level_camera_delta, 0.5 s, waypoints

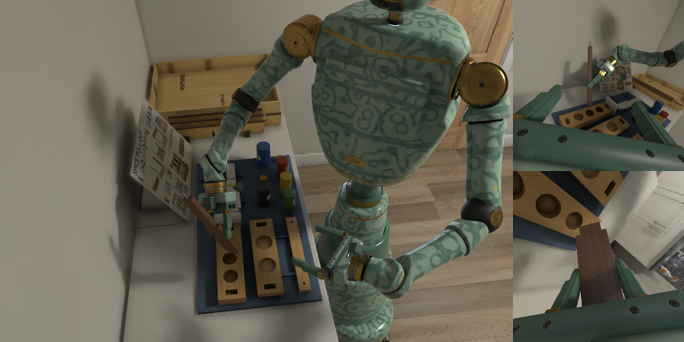R -142 1040 805, 6 71 -70, 80 -45 -39, 51. L 100 920 672, -83 11 54, 55 1 84, 110. Base. Camera 1250, -2 70 72, 100 3 0

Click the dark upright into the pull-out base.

R520525421496449550490 L500500500
